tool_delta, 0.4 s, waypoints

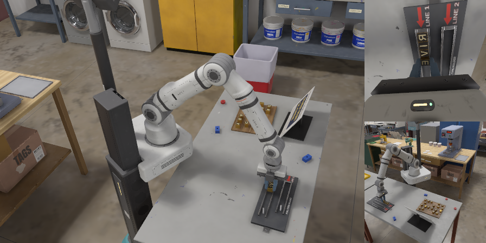R 269 1200 1060, 0 100 0, 91 0 -41, 21. Base. Camera 1244, -5 61 79, 100 9 0

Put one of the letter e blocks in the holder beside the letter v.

R503499508500500500490 B500500500
